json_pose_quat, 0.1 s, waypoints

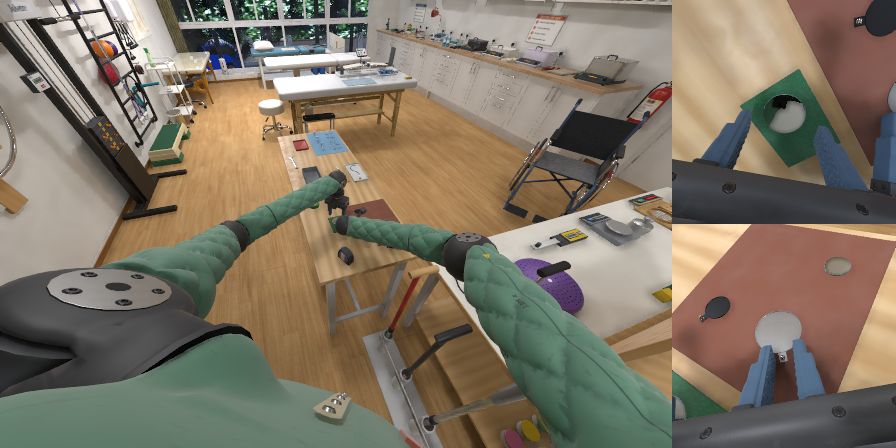R 884 289 17, 75 -10 -65, -13 -99 1, 20. L 865 422 47, 0 0 -100, 0 -100 0, 64. Camera 137 44 834, 61 32 -72, 46 -89 0
{"right": {"position": [0.884, 0.289, 0.017], "rotation": [0.029, 0.907, -0.056, 0.416], "gripper": 0.020}, "left": {"position": [0.865, 0.422, 0.047], "rotation": [0.000, -1.000, -0.001, 0.001], "gripper": 0.064}}

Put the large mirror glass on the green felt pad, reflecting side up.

{"right": {"position": [0.882, 0.291, 0.031], "rotation": [0.026, 0.909, -0.056, 0.412]}, "left": {"position": [0.867, 0.428, 0.092], "rotation": [-0.002, -1.000, -0.006, 0.001]}}
